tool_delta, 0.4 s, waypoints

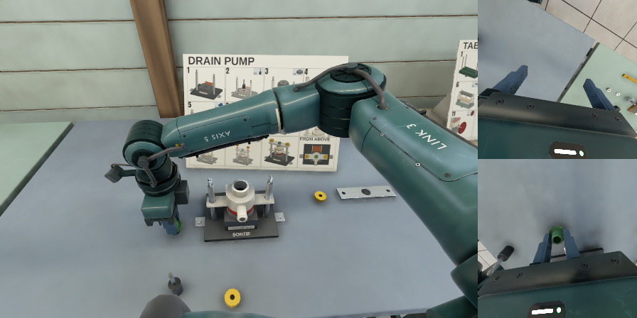R -140 432 281, 0 100 -1, -7 1 100, 24. L -436 249 180, 0 100 0, -96 0 -27, 110. Base. Head -16 42. Camera 1263, 0 67 75, 100 0 0

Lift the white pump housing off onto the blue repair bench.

R500500492499500500508 L500500500 B500500500 E501500
